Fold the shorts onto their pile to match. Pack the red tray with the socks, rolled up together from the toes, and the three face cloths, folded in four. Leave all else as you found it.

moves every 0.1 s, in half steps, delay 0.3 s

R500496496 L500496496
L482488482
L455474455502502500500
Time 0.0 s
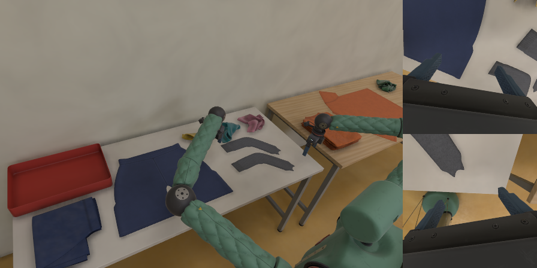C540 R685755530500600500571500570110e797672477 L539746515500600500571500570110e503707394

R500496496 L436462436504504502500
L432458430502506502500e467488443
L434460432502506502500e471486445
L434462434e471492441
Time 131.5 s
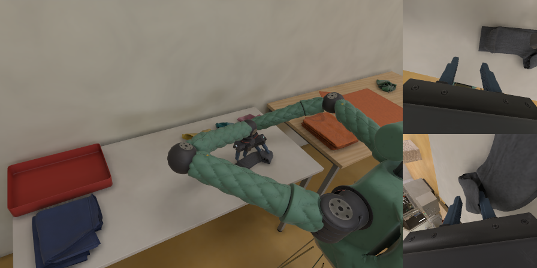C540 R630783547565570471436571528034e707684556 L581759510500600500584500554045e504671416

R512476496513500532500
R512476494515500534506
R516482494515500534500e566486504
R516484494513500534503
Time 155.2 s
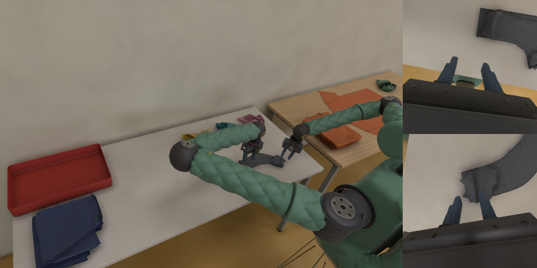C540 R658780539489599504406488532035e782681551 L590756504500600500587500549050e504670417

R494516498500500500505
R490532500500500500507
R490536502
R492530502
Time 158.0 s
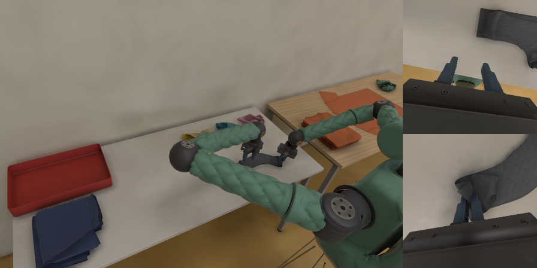C540 R653792540485599505407484532007e777688553 L590756504500600500587500549050e504670417

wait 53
R500492498500500496500
R498482498498500492500
R494476500496500490495
R492474500496500486500
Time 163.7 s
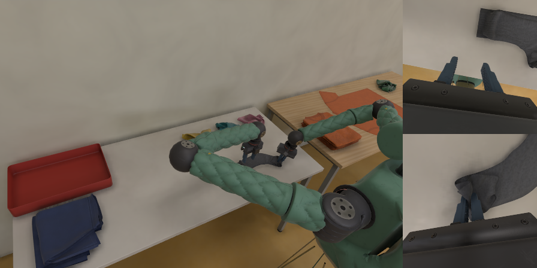C540 R653792541485599505407484532007e777688553 L590756504500600500587500549050e504670417

R492474500494500484500
R492476500494500482500
R490476502493500478500
R488478504491500472500e424480516
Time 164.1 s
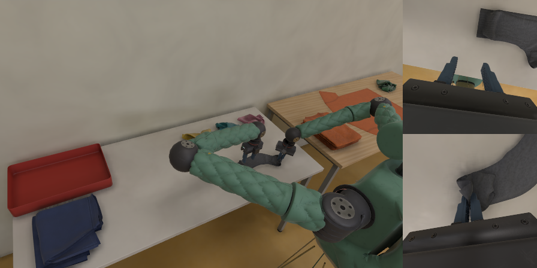C540 R652788541493600502406493532004e772686554 L590756504500600500587500549050e504670417

R482476504489500468500e410480518
R478478503489500464500e400486515
R478482503489500464500e396494511 Le502504506
R480488505489500466500
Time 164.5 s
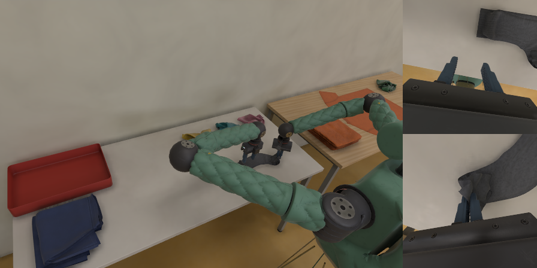C540 R649784542510599496406511532004e762681557 L590756504500600500587500549050e504670417

R482494506489500466500
R480496505489498468500
R480500503491498470500
R482502504493500472500
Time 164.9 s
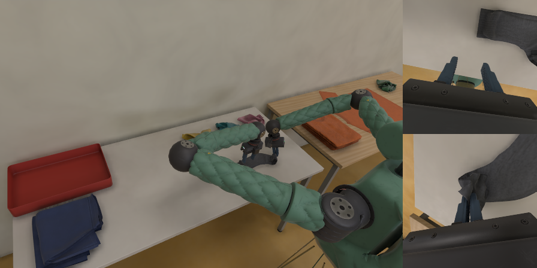C540 R645781543535593488412537530004e744678559 L590756504500600500587500549050e504670417

R484506504493500474500
R486506506493500476500
R488506504493500478500e430524490
R490506504493500478500e430520488
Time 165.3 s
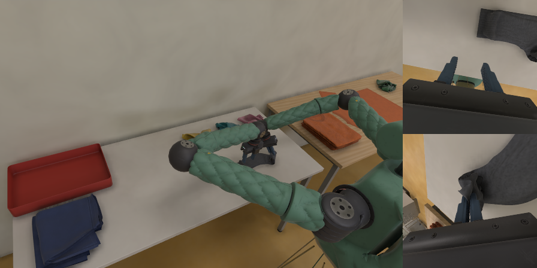C540 R640782545554582482422557527004e727680559 L590756504500600500587500549050e504670417

R492510504495500480500e438528488
R492512502494500482500e440532486
R492514502494500482500
R494510504496500484500
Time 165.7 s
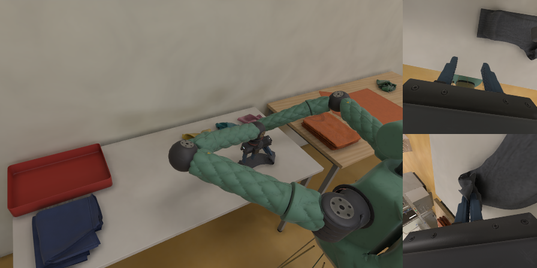C540 R637783546566571477433570523004e714683557 L590756504500600500587500549050e504669417

R500512500
R502500500498498498500
hold
R502498498500500500500
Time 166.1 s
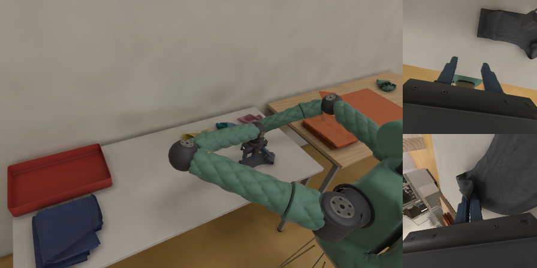C540 R635787546574562475442578521004e705687555 L590756504500600500587500549050e504669417

R502498498
R502500498
R502502498
R502504498
R504500498
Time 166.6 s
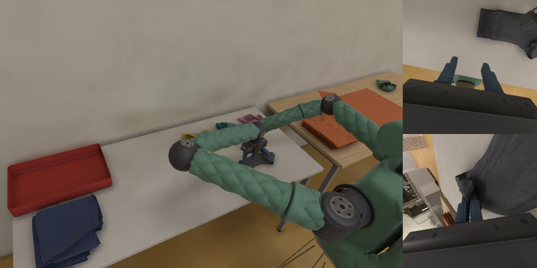C540 R635787546574562475441579520004e704688555 L590756504500600500587500549050e504669417

R506496498500500500510
R508492498500500500508
R506492498500500500514
R506492498
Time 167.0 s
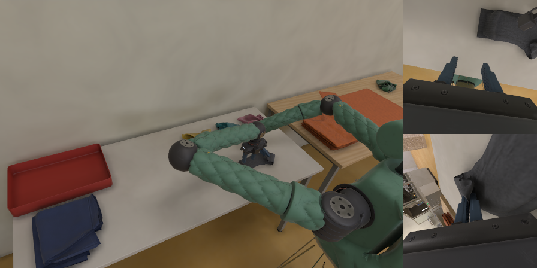C540 R635788546574562475441579520004e704689555 L590756504500600500587500549050e504669417

R502488500500500502509
R492484502502500504500
R484478506502500508500
R480476507504500510500
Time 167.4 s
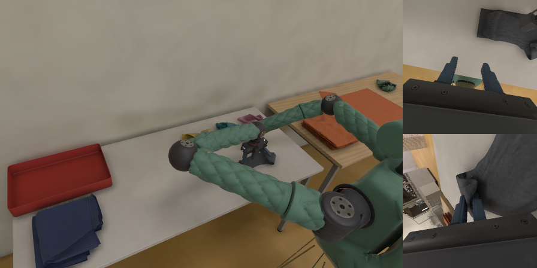C540 R636787546574562475442579520018e705688555 L590756504500600500587500549050e504669417

R482474508506500516504
R488474504505500520500
R498474502507500524500e524480507
R504476498509500526500
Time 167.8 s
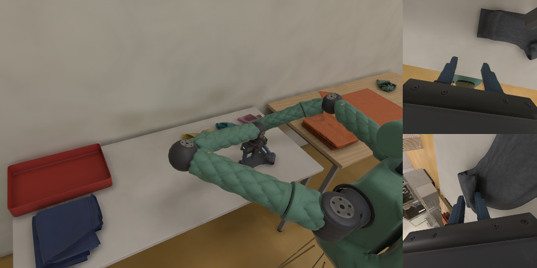C540 R633783547571566476438575521021e706686556 L590756504500600500587500549050e504669417

R510478496511500530505
R514482494511500534500
R516484496511502536503
R516486494511502534500
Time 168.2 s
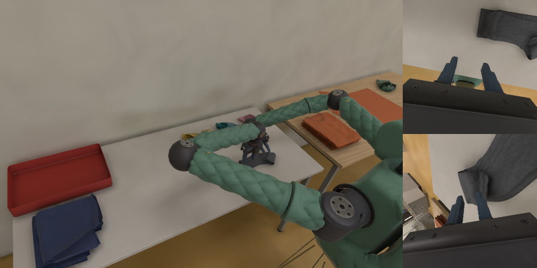C540 R632778548560578480426563525025e713680557 L590756504500600500587500549050e504669417

R516486494511500534500
R518490494511500534500e574500502
R518494494509500532506e568500500
R518498492509500532500
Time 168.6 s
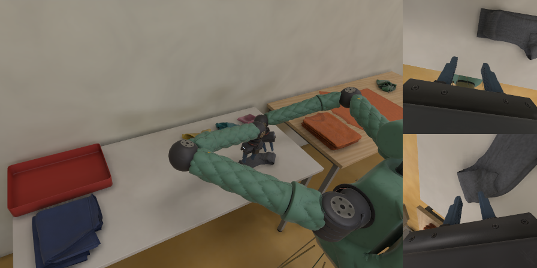C540 R634775547539591487414541530033e730676559 L590756504500600500587500549050e504669417

R520502493509500530503
R522502493509500530500
R522502493509500528504
R524504491509500528500
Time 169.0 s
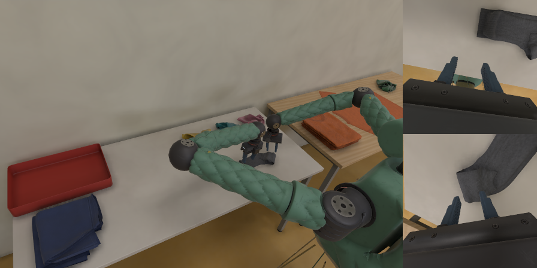C540 R637774546516599495407517532039e747675559 L590756504500600500587500549050e504669417

R524508491509500528504
R526512491509500528500
R520508491507500522500
hold
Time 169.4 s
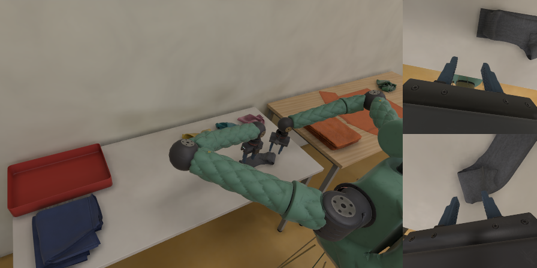C540 R642775544495600502405495532046e763678557 L590756504500600500587500549050e504669417

hold
hold
hold
R492516500500500500496
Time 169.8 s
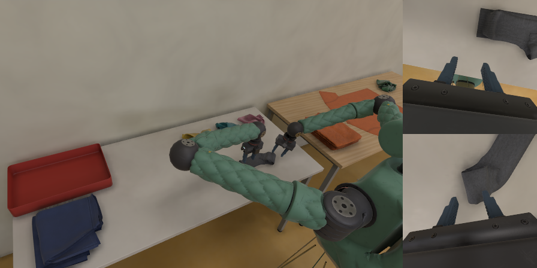C540 R646777543480598507407479531050e775682554 L591756504500600500587500549050e504669417

R486532502500500500494
R484540504
R488534504
R494530500
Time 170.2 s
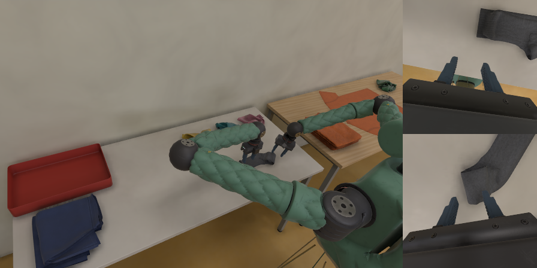C540 R645779543480598507407479531049e774682554 L590756504500600500587500549050e504669417

R498526498500500498500
R502524498498500496500
R502522498498500494497
R500516498
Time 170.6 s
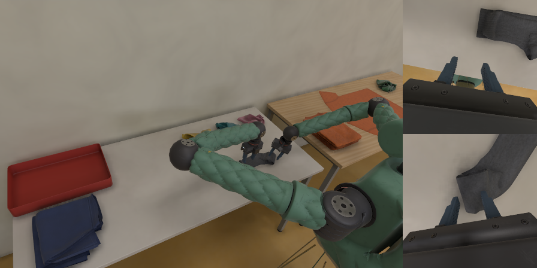C540 R642786544480598506407479531044e770687555 L590756504500600500587500549050e504669417

R500510498500500496500
R500504498
R500502498500500500495e484498504
R498502498500500502500e492504502
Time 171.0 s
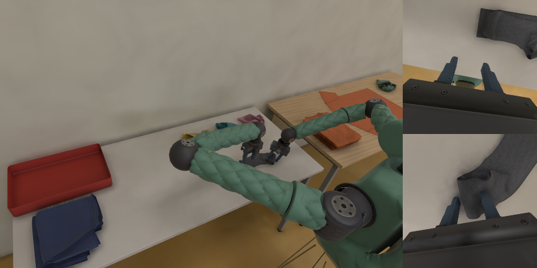C540 R642792544483598505407483532041e767689555 L590756504500600500587500549050e504669417

R498500500502500504493e494510500
R498502500502500506500e498508500
R498502500502500506497e496508500
R496500500502500504500
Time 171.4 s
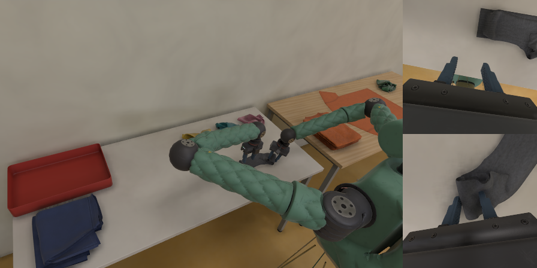C540 R642792544483598506407482532037e767688555 L590756504500600500587500549050e504669417

R496502500502500502492
R496502500500500502500
R498502498500500502492
hold
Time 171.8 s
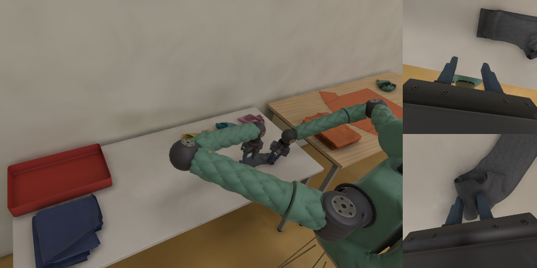C540 R641792545479598507408478531028e768689555 L590756504500600500587500549050e504669417

R500504498500500500493
R500504500
R500504500
R500504500500500500500
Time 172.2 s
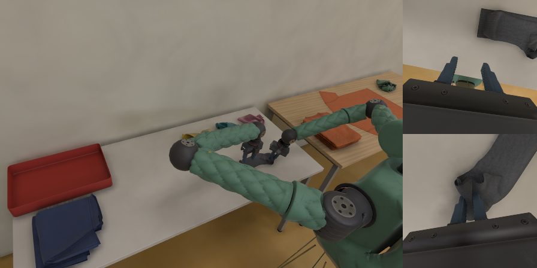C540 R640792545477597507408476531015e769689555 L590756504500600500587500549050e504669417

R500506500502500500495
hold
hold
hold
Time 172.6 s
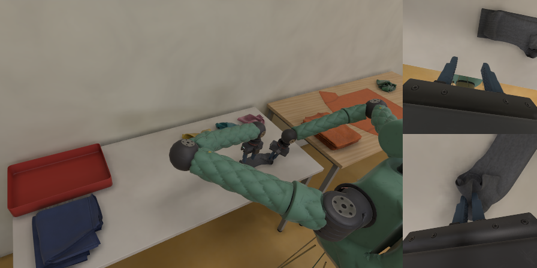C540 R640792545477597507408476531010e768690555 L590756504500600500587500549050e504669417

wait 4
R500496500498500494500
R498488500496500490500
R496482500494498486500
R494476500494498482500
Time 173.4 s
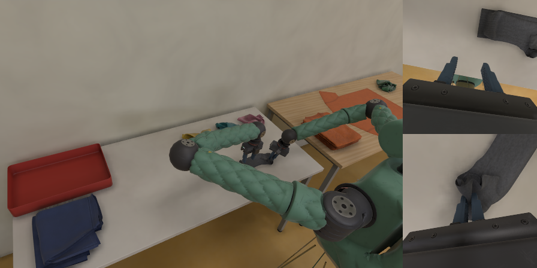C540 R640792545477597508408475531008e768690555 L590756504500600500587500549050e504669417

R494474500495496480500
R492478498495496480500
R492480500493496476500
R490480502493494472500
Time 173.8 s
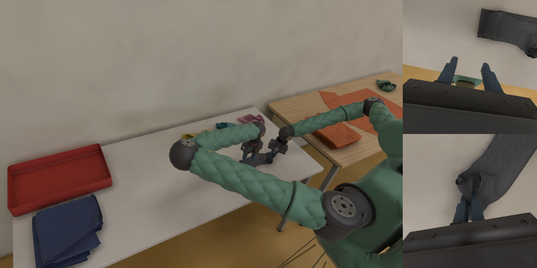C540 R639789546486599504406485531008e763686556 L590756504500600500587500549050e504669417

R486480504493492468500
R484482502493492468500
R482484502491492466500e400488503 Le502506506
R482486502493490466500
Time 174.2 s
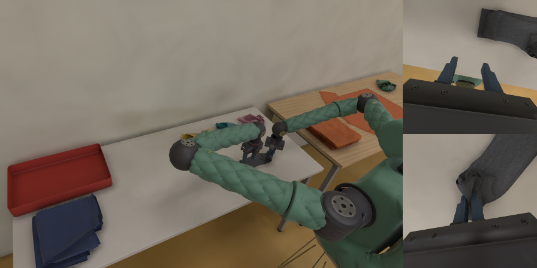C540 R637785546503600499404503528008e752682558 L590756504500600500587500549050e504669417

R482488504493490466500
R484492502495490466500
R484496502495490468500
R484498502497490472500
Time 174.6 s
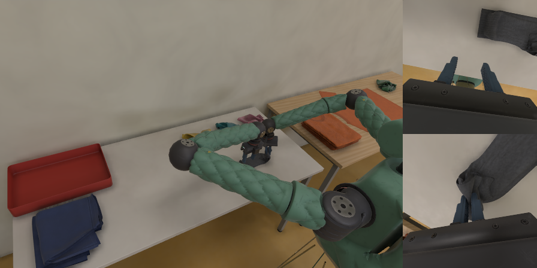C540 R633782547526596494406527521008e735678559 L590756504500600500587500549050e504669417

R484500502497492472500
R486502500497492472500
R486502500499490476500e416512482
R488502502499490478500
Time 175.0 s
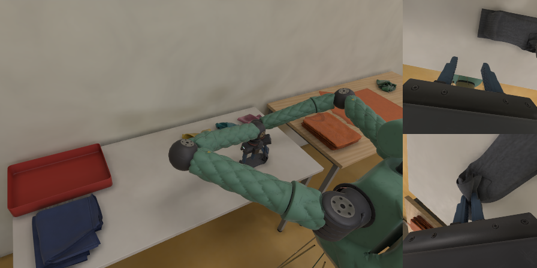C540 R629781548548588493413548513008e718678558 L590756504500600500587500549050e504668417

R490502502499492478500
R492508500499494480500
R490506500501494480500
R492508500500494482500
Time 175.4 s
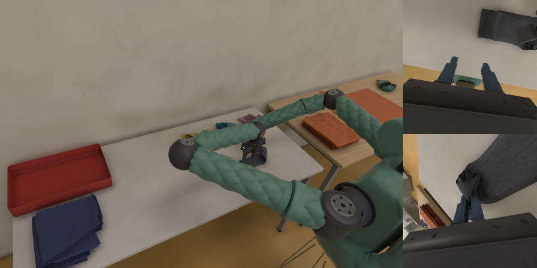C540 R626782548563577495423564506008e703679555 L590756504500600500587500549050e504668418

R492508498498494484500
R494508500500494486500
R498504498500496490500
hold
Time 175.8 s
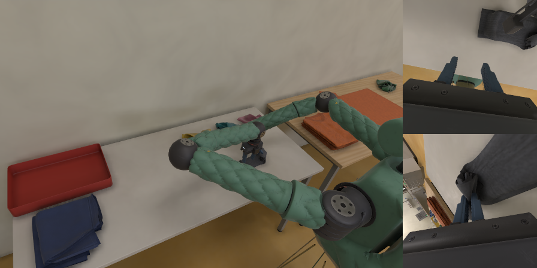C540 R623784548574567497433574503008e692683552 L590756504500600500587500549050e504668418

hold
hold
hold
R502498500
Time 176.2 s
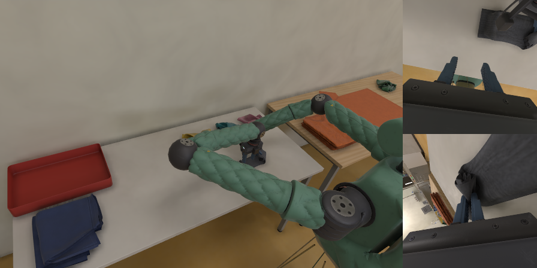C540 R622786548579562499438579501008e688685550 L590756504500600500587500549050e504668418

R504498500
hold
hold
hold
R500500500
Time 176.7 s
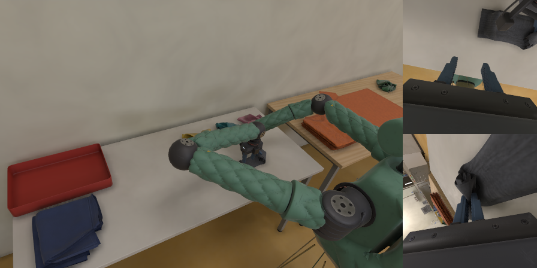C540 R622786548579562499438579501008e688685550 L590756504500600500587500549050e504668418

R498502500
R498504498
R502502498500500500505
hold
R504496500500500500510
R506494498500500500506
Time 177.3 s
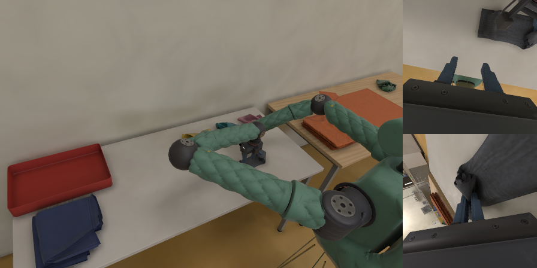C540 R622787548579562499438579501008e687686550 L590756504500600500587500549050e504668418

R508492498500500500504
R508490500
R504488500500500502511
R496484498
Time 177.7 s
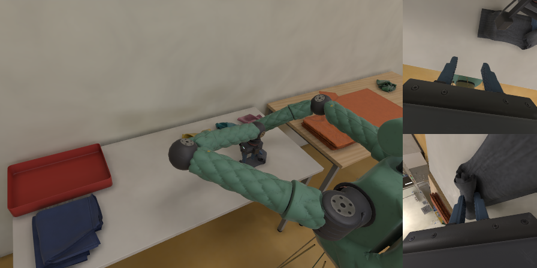C540 R622787548579562499438579501016e687686550 L590756504500600500587500549050e504668418

R486480498500500506500
R478476499502500510500e482490494
R476472501502500514504e492490498
R480470499500500518500e504488502
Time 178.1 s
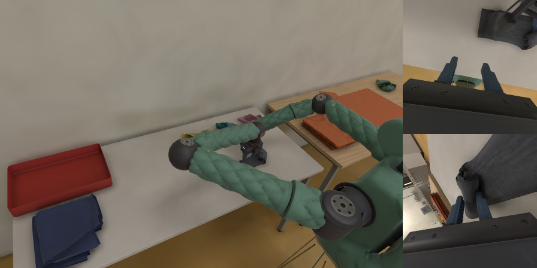C540 R622785548578562499438578501026e688684550 L590756504500600500587500549050e504668418

R490474498499500522500
R500470500501500528500
R510480500499500530505
R514480500499500534500
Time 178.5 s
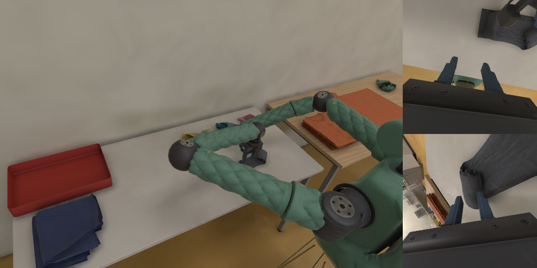C540 R617780548572569499431572501030e690681551 L590757504500600500587500549050e504669418

R516482498499500536503
R516482498501500538500
R518484498501500538503e582500516
R518488498499500536500e580502512 Le502508506
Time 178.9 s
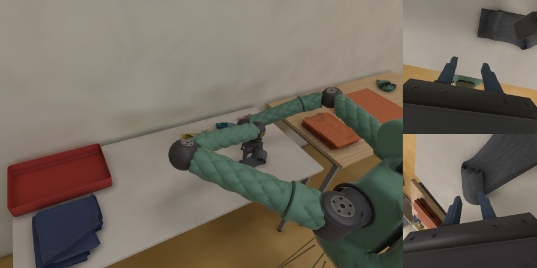C540 R618776549556583499417556501035e702676555 L590756504500600500587500549050e504668418

R518492498499502536504e582510510
R520498499499500534500e578520506
R520494501499500534503e576514504
R522502499499500532500
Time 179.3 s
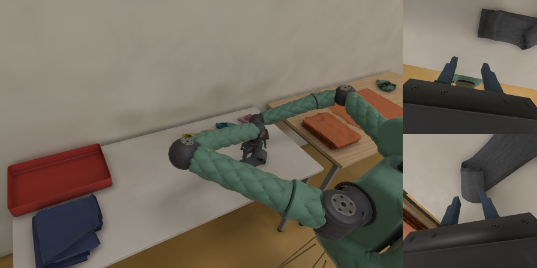C540 R621773548535594500406535501041e721673558 L590756504500600500587500549050e504667418

R522498501499500532504
R524502499501500530500
R524504499501500530504
R526506497499500530500
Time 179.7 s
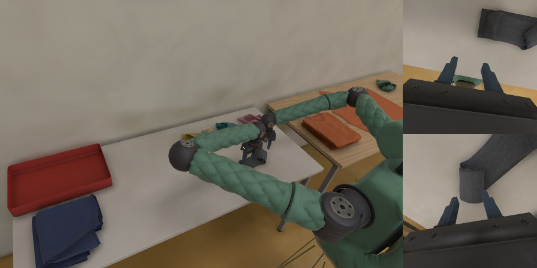C540 R625773549508600500400508501048e739675559 L590756504500600500587500549050e504669417

R526510497499500528500
R516504498500500518500
hold
hold
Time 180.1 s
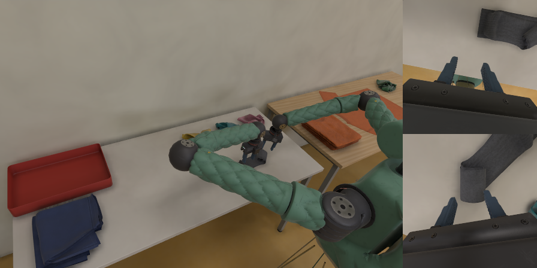C540 R630774548487599500401487501056e757680558 L590756504500600500587500549050e504669417

hold
R500498498
hold
R500500498
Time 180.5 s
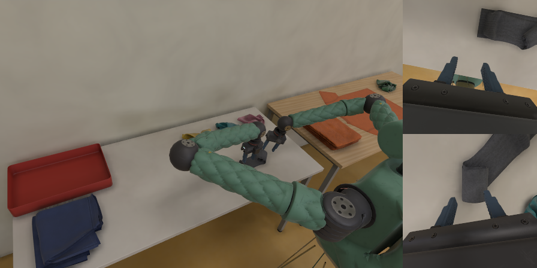C540 R631775548479598500402479501056e763682556 L590756504500600500587500549050e504669417

hold
hold
hold
R496510496500512500497 L474496485
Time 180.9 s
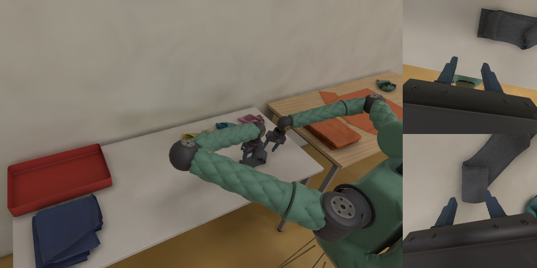C540 R631775548479598500402479501056e763682556 L590756504500600500587500549050e504669417

R492524494500522500494 L449496473
R490532492500524500500 L435496466
R492530492502522500494 L435496464e483502444
R496530494502518500500 L435494466
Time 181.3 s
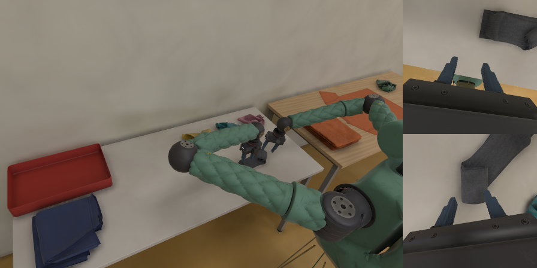C540 R631777548479598501402479507056e763683557 L587756502500600500587500549050e503669415

R498526498500512500500 L439494468
R500526498 L439494468
R500526498500502498500 L437494466
R500526498500500496500 L435494466e491502444
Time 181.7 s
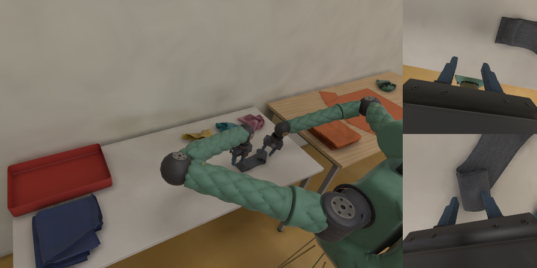C540 R629784547479598505404479520048e760687557 L573756496500600500587500549050e499669400

R500524500500500496497e476512503 L437496468e491500448
R502520500 L437494468e493504448
R502510500500500498500 L441494468e495506452
R502510498 L441496468e497508454
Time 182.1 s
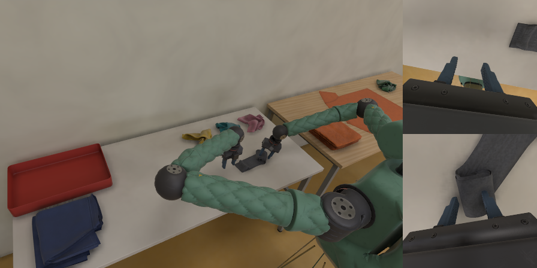C540 R629790547481598504404481522048e757691557 L559755489500600500587500549050e496670386

R502508500500500500495 L439496468e497508450
R500506500500500504500 L437494468e499506452
R500508500500500506492 L439494470
R500506500500500506500 L437494468
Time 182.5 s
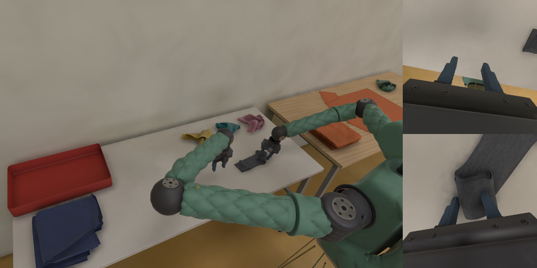C540 R628791547482598505404481522041e756691557 L546755482500600500587500549050e494671372

R500506500500500504496 L439494468
R500506500502500504500 L439494468
R500508500502500504491 L443494471
L462494481
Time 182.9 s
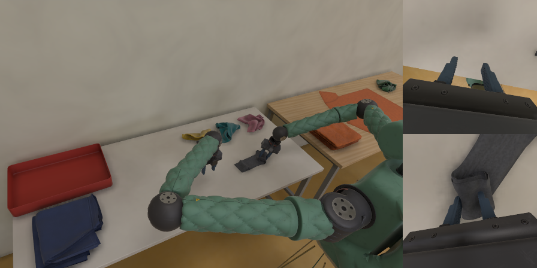C540 R627791547477597505405476522031e757692557 L532754476500600500587500549050e494672360

R502508500500500500490 L488496492
R500508500498500500490
R502510500498500500492
R502508500
